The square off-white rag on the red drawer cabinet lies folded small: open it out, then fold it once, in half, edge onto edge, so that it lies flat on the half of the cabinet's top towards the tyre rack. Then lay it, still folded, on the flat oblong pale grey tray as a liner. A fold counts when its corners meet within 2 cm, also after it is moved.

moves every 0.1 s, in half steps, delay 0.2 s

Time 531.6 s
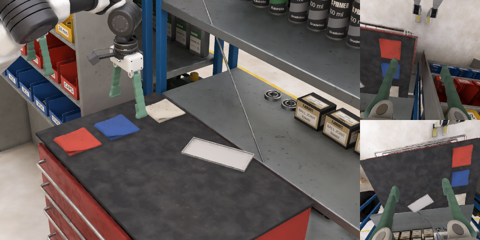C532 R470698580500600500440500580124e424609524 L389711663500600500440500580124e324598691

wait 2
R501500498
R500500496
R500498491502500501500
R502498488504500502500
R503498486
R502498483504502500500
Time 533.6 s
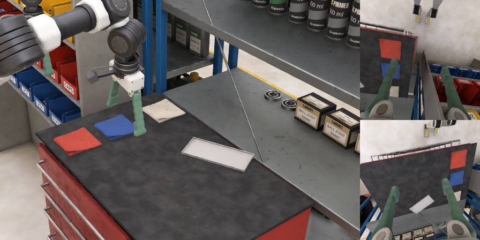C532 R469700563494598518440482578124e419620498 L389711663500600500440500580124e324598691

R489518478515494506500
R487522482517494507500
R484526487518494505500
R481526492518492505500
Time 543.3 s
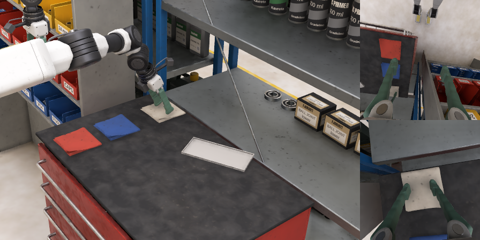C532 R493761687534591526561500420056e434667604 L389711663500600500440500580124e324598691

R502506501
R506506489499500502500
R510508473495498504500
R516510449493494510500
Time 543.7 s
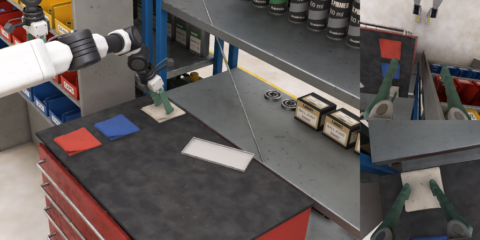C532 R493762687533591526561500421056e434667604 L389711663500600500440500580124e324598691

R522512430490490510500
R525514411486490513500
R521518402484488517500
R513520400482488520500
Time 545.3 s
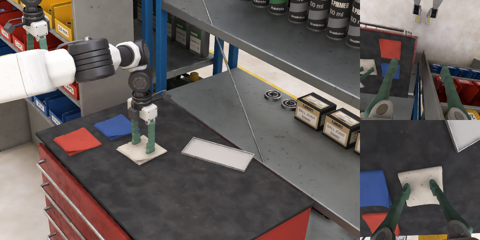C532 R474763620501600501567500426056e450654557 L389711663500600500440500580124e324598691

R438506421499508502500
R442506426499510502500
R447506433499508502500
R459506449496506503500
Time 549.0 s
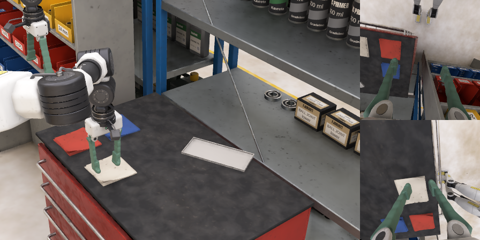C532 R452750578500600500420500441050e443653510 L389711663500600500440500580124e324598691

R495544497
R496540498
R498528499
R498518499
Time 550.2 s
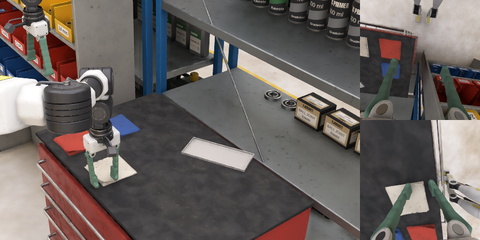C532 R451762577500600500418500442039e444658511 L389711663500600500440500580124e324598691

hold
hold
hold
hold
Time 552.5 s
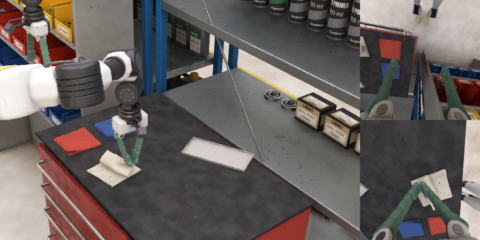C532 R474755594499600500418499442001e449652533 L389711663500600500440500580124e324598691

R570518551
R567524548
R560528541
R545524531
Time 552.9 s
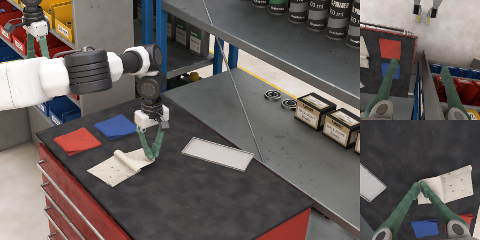C532 R489758605499600500418499442001e451655551 L389711663500600500440500580124e324598691

R530516521
R515506510
hold
hold
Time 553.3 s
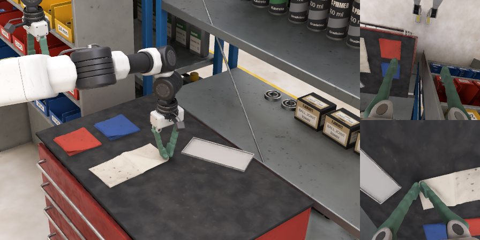C532 R497762611499600500418499442001e451659561 L389711663500600500440500580124e324598691

hold
hold
hold
R500500500
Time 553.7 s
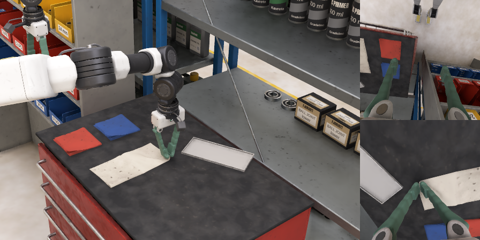C532 R498762611500600500418500442001e451659560 L389711663500600500440500580124e324598691

hold
hold
R500502500500500500523
hold
R502500501
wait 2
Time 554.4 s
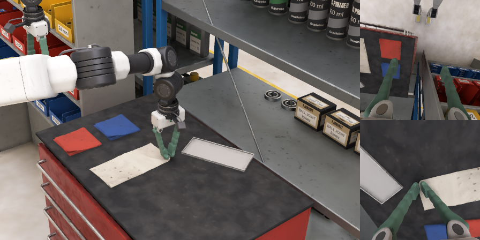C532 R498762611500600500418500442015e451659561 L389711663500600500440500580124e324598691

hold
hold
R502494501
R504486502500498500500
R500470504500494500500
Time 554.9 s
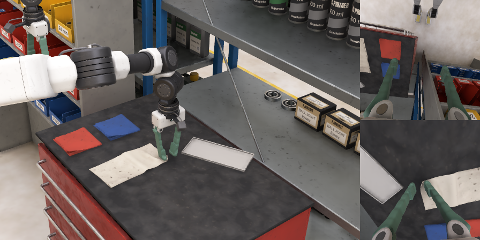C532 R498762611500600500418500442024e451659561 L389711663500600500440500580124e324598691

R494460503500486500500
R475458500500470500500
R455464494499454502490e492456468
R441470491499442502500
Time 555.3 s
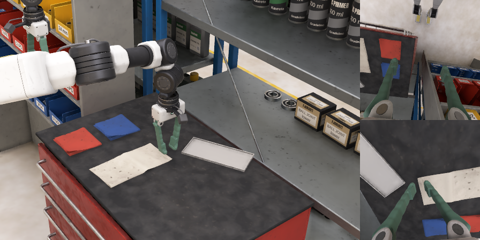C532 R496754612500600500426500433024e450654559 L389711663500600500440500580124e324598691

R435476490500434500500
R433480489500432500500
R433480489499432502500
R432478491499434502500
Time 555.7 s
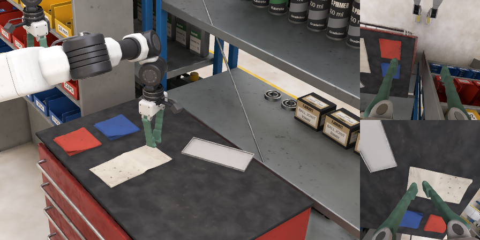C532 R483749610501600500464500407014e449645550 L389711663500600500440500580124e324598691

R432478491501434503500e490466467
R431480490501432503500
R431480488499434502500
R435480490499436502500
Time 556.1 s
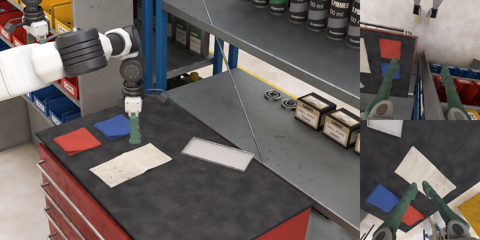C532 R468744608500600500513500401014e446639543 L389711663500600500440500580124e324598691

R443480492499440502500
R456486492500454500500
R471492496502472501500e491484491
R486496497501486503500e495490497
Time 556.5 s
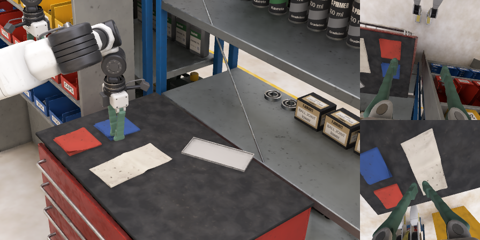C532 R456740606501600500553499415014e444635539 L389711663500600500440500580124e324598691

R496498500
hold
hold
R497510494
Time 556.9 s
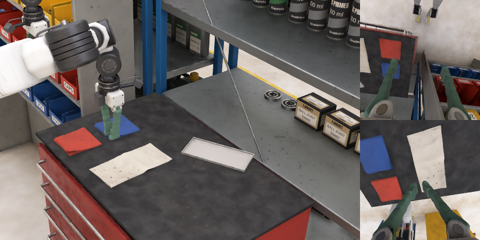C532 R454740605500600500558500419014e444634538 L389711663500600500440500580124e324598691

R489522487500498500500
R481540476500496500500e511536479
R476554469500496500500e514548474
R473564465500496500500e515548472
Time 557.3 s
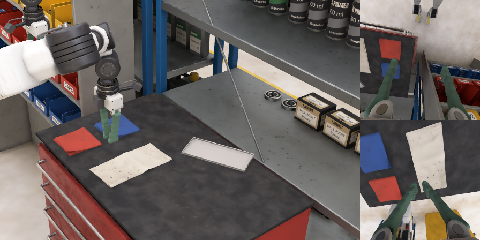C532 R452744603500600500560500420014e445637536 L389711663500600500440500580124e323598691

R474562468500494500500
R477562474
R486554483500498500500e512540495
R495538493e509536496
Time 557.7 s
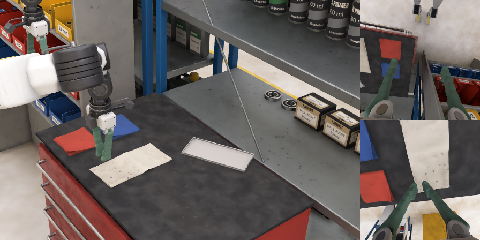C532 R447758596500600500562500422014e448646532 L389711663500600500440500580124e324598691

R497524496e506528497
R500508500e503512499
Re502506501
hold
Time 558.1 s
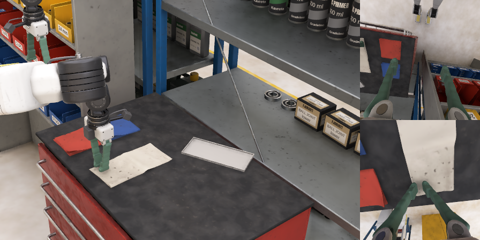C532 R446763595500600500562500422014e449652531 L389711663500600500440500580124e324598691

hold
R500502500
R500504500
R500506500
hold
R500508500
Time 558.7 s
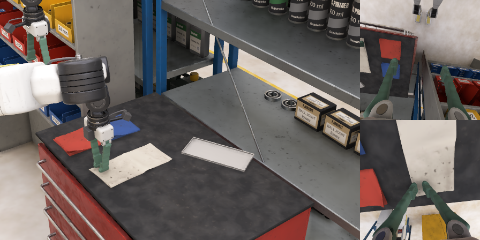C532 R446764595500600500562500422014e449652531 L389711663500600500440500580124e324598691

hold
R500506500498500499493
R500506500498500499493
R500506500500500500493
R501506498500500500494
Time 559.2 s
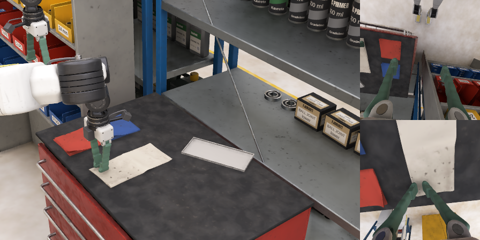C532 R446764595500600500562500422014e449652531 L389711663500600500440500580124e324598691

hold
R501506498
R500506500500500500495
hold
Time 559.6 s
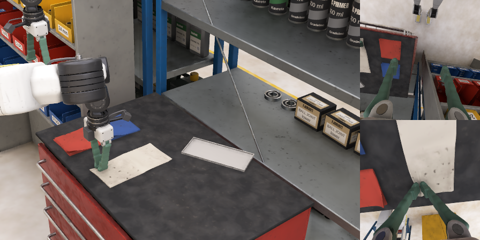C532 R446764595500600500563500422003e449652531 L389711663500600500440500580124e324598691

hold
hold
hold
hold
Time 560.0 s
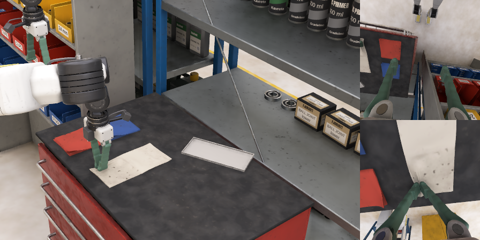C532 R446764595500600500563500422000e449652531 L389711663500600500440500580124e324598691

hold
hold
R501506498499500502515
hold
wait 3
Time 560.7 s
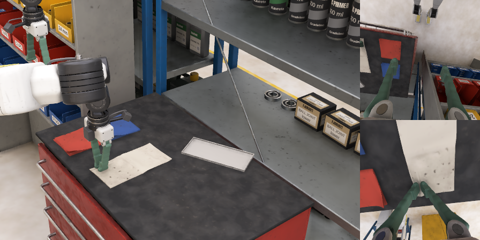C532 R446764595500600500563500422014e449652531 L389711663500600500440500580124e324598691

R498508499498500499500
R498508499498500499493
R498508499500500500493
R498508499500500500493
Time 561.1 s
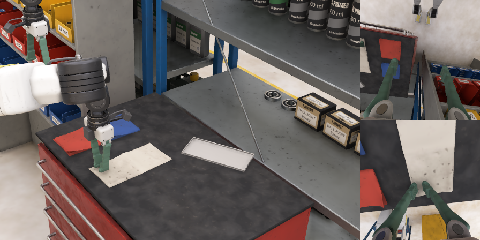C532 R446764595500600500562500422015e449652531 L389711663500600500440500580124e324598691

hold
R501506498
R501506498497500501495
hold
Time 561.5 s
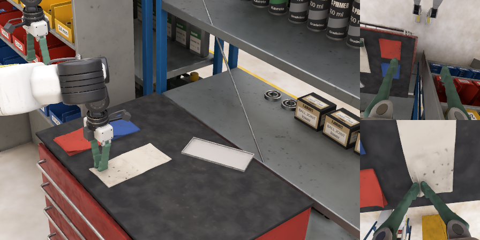C532 R446764595500600500563500422005e449652531 L389711663500600500440500580124e324598691

R501506498500500500500
R501508498
hold
hold
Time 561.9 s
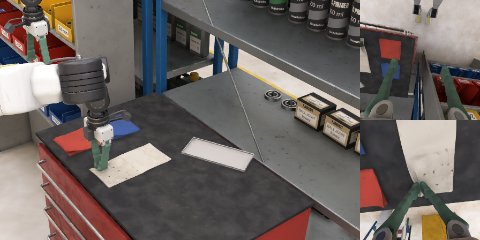C532 R446764595500600500563500422001e449652531 L389711663500600500440500580124e324598691

hold
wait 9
R509494491
R521480482
R541468470
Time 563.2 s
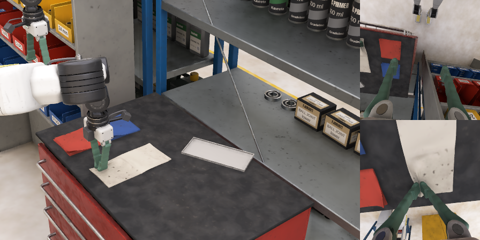C532 R446764595500600500563500422001e449652530 L389711663500600500440500580124e324598691

R559464457
R578470449
R588480445e490498460
R597490446e491496475
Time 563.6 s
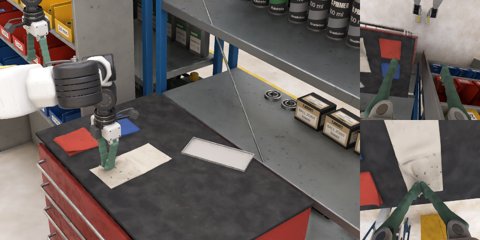C532 R456757588500600500563500422001e446651521 L389710663500600500440500580124e323598691

R597492450
R579490445
R555490436
R517492425
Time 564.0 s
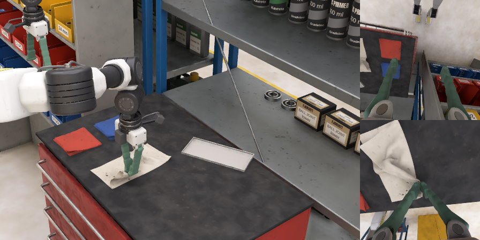C532 R476755576499600500562501422001e444651516 L389711663500600500440500580124e324598691

R485498419
R473520424
R478540436
R490544456e487520470
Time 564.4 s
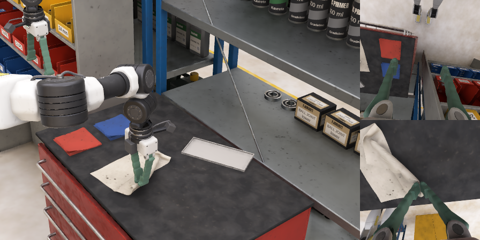C532 R478754561500600500563500422001e439655502 L389711663500600500440500580124e324598691

R502536476
R505522491
hold
hold
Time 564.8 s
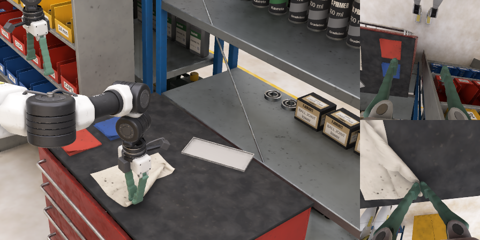C532 R476762552500600500563500422001e437659498 L389710663500600500440500580124e324597691

R499498502
hold
hold
hold
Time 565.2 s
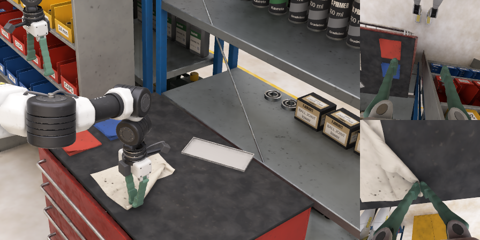C532 R476762552500600500563500422001e437659498 L389711663500600500440500580124e324597691

hold
R500500500500500500515
hold
R501502498
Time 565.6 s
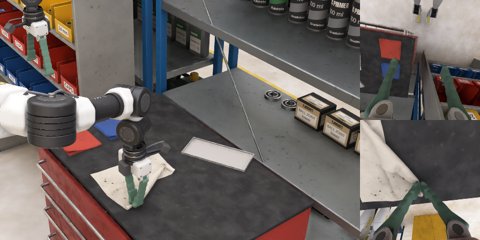C532 R476762552500600500563500422001e437659498 L389711663500600500440500580124e324597691

hold
hold
hold
R502500496
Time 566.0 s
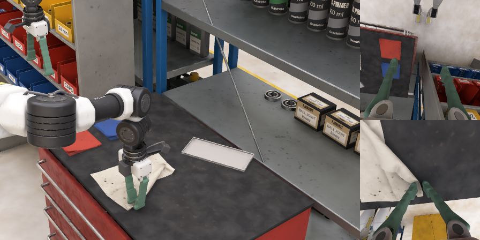C532 R476763552500600500563500422016e437659498 L389711663500600500440500580124e324597691

R507502490
R514502483
R520500475
R522488476
R517474484
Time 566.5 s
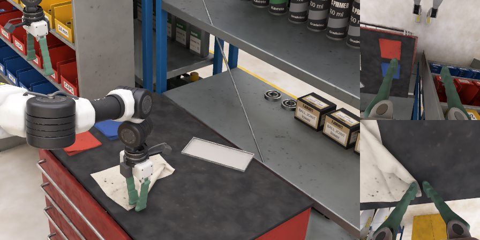C532 R478763549500600500562500422016e436659496 L389711663500600500440500580124e324597691

R511464508
R502460539
R495464568498500499505
R492470591e529464564
